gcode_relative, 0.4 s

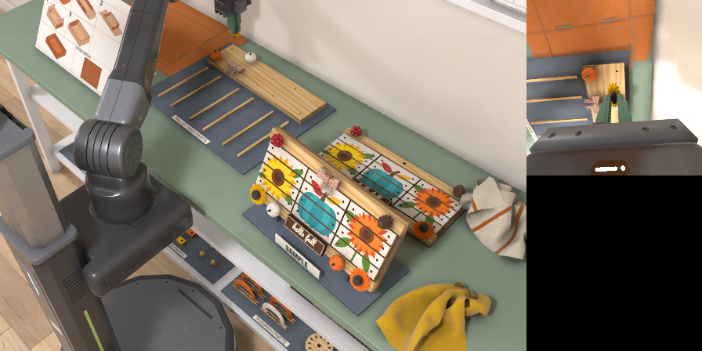R 733 287 124, 1 -1 -100, 100 -5 1, 11. Base. Camera -407 -930 1229, 49 48 -73, 68 -73 -2

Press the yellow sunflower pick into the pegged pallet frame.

G91 G1 X-34.2 Y-87.2 Z5.2 A0.1 B-0.1 C0.5 S0.0
